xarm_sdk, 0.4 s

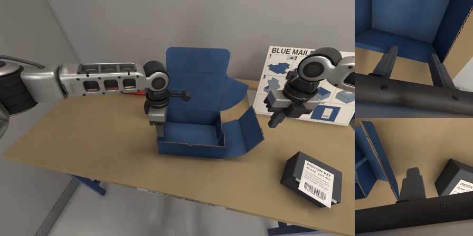R 417 -319 150, 0 -1 -100, -10 -100 1, 0. L 439 56 108, 0 0 -100, -100 6 0, 56. Base. Head 0 49. Camera 115 0 521, 66 0 -75, 0 -100 0
right.set_servo_cartesian([417.3, -318.9, 150.0, 179.5, 0.1, -5.5])
right.set_gripper_position(0)
left.set_servo_cartesian([438.6, 56.0, 107.6, -180.0, 0.2, -93.5])
left.set_gripper_position(431)
base.move(0.0, 0.0, 0.0)
head.move(-0.1, 48.7)

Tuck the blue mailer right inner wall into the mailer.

right.set_servo_cartesian([420.8, -300.6, 85.5, 179.8, 0.2, -5.5])
left.set_servo_cartesian([438.3, 56.5, 93.7, -180.4, 0.0, -93.4])
left.set_gripper_position(433)
head.move(0.0, 48.7)
